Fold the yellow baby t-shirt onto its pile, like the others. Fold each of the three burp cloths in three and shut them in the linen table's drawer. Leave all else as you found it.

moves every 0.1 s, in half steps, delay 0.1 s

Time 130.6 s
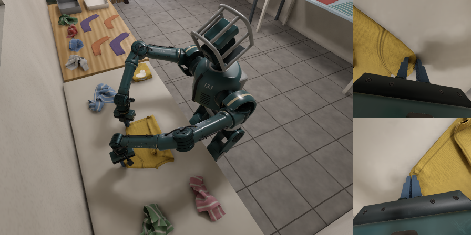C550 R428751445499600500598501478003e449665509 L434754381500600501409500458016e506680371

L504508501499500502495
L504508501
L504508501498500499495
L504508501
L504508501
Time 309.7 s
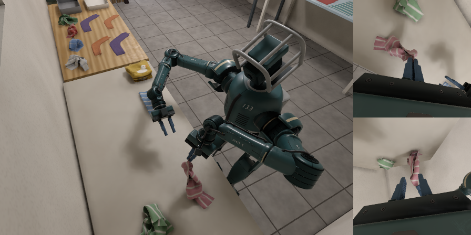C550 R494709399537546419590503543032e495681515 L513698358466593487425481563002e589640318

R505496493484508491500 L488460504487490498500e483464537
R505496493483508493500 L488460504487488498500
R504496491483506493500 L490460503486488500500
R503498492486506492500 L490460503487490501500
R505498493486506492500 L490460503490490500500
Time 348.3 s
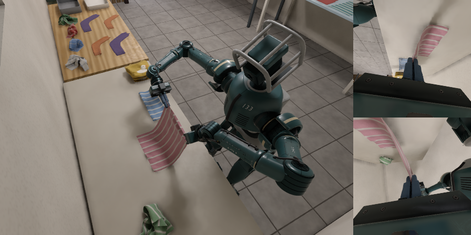C550 R491706440539541417587513548002e517683542 L514707390466584543411485457002e585647315

R523526516504502498500 L529526508497500493500
R522524518505502496500 L527528507499500492500e499494504
R520524517505502496500 L526528508499500492500
R518526516506502499500 L524526507497500493500
R518524516506504499500 L525526506497500493500
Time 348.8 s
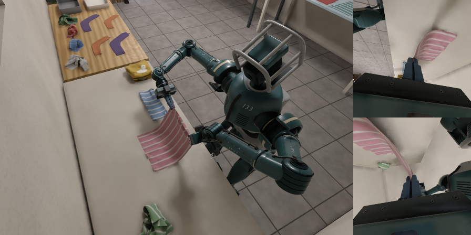C550 R497713443539542418588509547002e522684546 L520713393470585543410490457002e585646315

R520524514505504496500 L525524506497500493500
R518524516505502496500 L524524507497500493500
R517522514504502498500 L523524506497498493500
R517520514504502498500 L523524506499500494500
R515520513504502498500 L521522505499500494500
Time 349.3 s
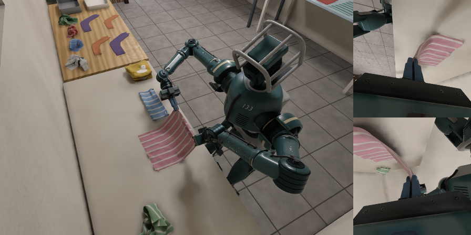C550 R503719445538544419589505545002e526684549 L526719396474587542410494457002e584646316

R514520512504502498500 L519522504497500493500
R514520512506502499500 L519522504497500493500
R514520512506502499500 L519520504499500494500
R512518511504502498500 L518518503499500494500e494494505
R509516511 L518518503497500493500
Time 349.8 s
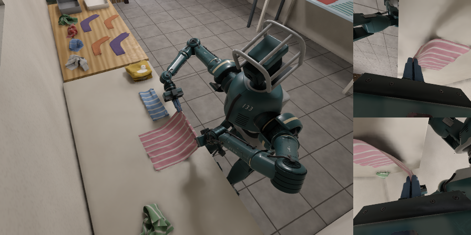C550 R507724447538546420590502544002e530684550 L530724398477587543410498457002e582647316

R509516511503502500500 L515516503
R507514510504502498500 L513516502498500496500
R504508508
L507504497
L505502496
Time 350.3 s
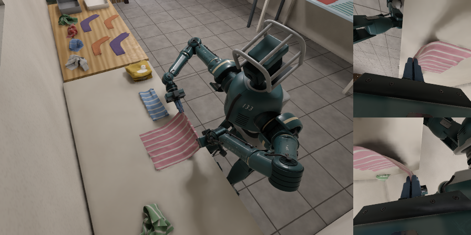C550 R509727449538547420590499543002e532684551 L532728399479588543410500457002e580647317

hold
R496500502 L502502497
R493502503504504498500 L496506495499500494500
R489506502506506495500 L491510496500500493500
R486506500510508493500 L485512497501500491500
R486508500511508491500 L482514497500500490500
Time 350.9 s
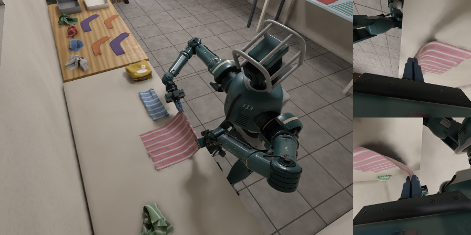C550 R509728448538548421591497541002e531684551 L531729399481588544410502457002e579648317

R486508500511508491500 L482514497501500488500
R484510498513510489500 L481514496503500490500
R483510496514512488500 L482514494503500490500
R483510496515512486500 L482514494504502488500
R483510496515512486500 L483512493505502486500
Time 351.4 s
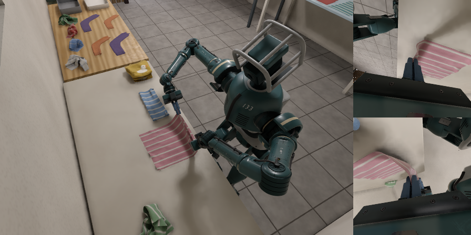C550 R505730447536553423593483532002e528684549 L526732398489588546410511457002e574654317

R482512494515512486500 L484512491505500486500
R483512493515514486500 L484510491504500488500
R483512493513514485500 L486510492505500486500
R483512493513516485500 L486510492503500485500e484518506
R483512493515516486500 L486512492503502485500e483516507
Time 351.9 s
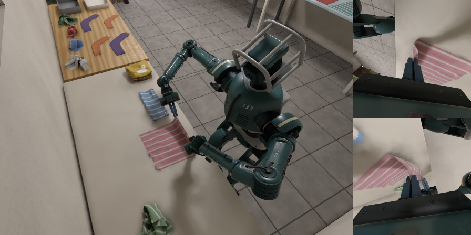C550 R500733446535558426593467518002e523685547 L522735396500587550412524458002e570662317

R483510493516516484500 L486512492505502486500
R482512494516516484500 L486510492506500485500
R483512493513516485500 L486510492505500486500
R483512493513516485500 L486510492505500486500
R481514492516516484500 L484512491503500485500
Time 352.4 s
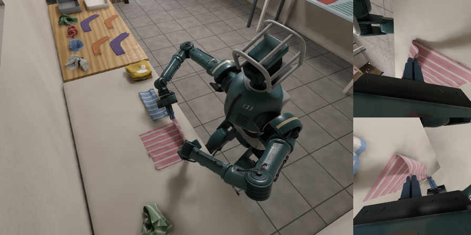C550 R496736444533562429588453499002e519686544 L518738394512583554416538460002e565668318

R480514493516516484500 L483514490503502485500
R480514493515516486500 L484514491505502486500
R481514492514516488500 L484514491505500486500
R483514493514516488500e482496484 L484514491505500486500
R482516494513516489500e485494487 L484514491505502486500
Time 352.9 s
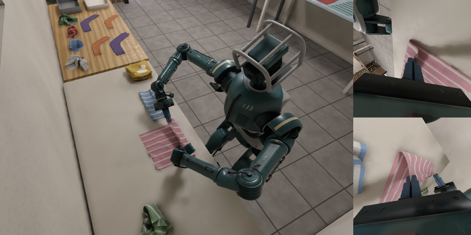C550 R491740441532567433579442479002e514687539 L513742392523579557422550463002e560675321

R481516492513516489500 L486514492504502488500
R483516493513516489500 L486514492504502488500
R483514493511514491500 L486514492503502490500
R482514494511514491500 L486512492503500490500e485530514
R485514494510512493500 L489510492503500490500
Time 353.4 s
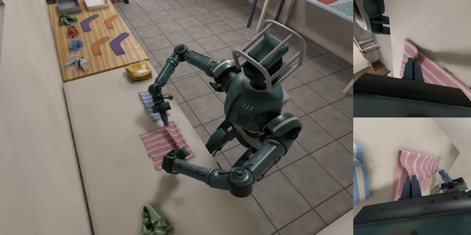C550 R486744439530571437568438462002e509686535 L509746390532573560428560466002e555681326

R486512495510512493500 L490512493503502490500
R488510496507510493500 L490510493503502492500
R490510497506508495500 L492510494502500494500e492520511
R493506500505506496500 Le497512505
hold
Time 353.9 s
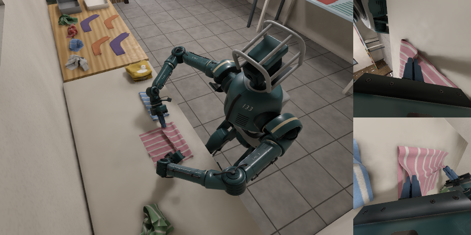C550 R483748437529574440559436451002e506687532 L506748389538568563433567468002e552688330

hold
R499500502
hold
R497500500500502500500 L500500497
R496500499501506498500 L498502499
R493500500502508497500 L498502499498502499500
R491502499503508495500 L498502499
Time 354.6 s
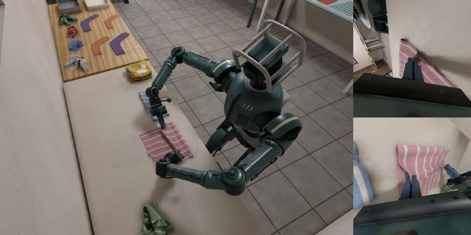C550 R482748437529575440557436448002e505687531 L506749389538568563433567468002e552688330

R492502497503508495500 L498502499
R492502497503508495500 L497502498
R492500497505508496500 L497502498
R494500498502506497514 L498502499500500500514
R496500499501504498500 L500502500
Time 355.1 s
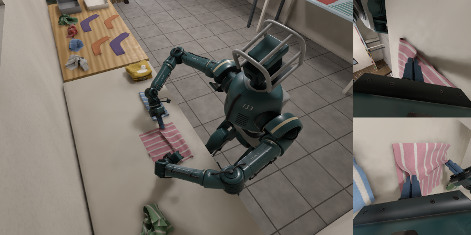C550 R481748436528575440549436442002e504687530 L505749389539568562433567468002e551689331

hold
hold
hold
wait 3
R499498502 L498498499
R495492511 L494494491
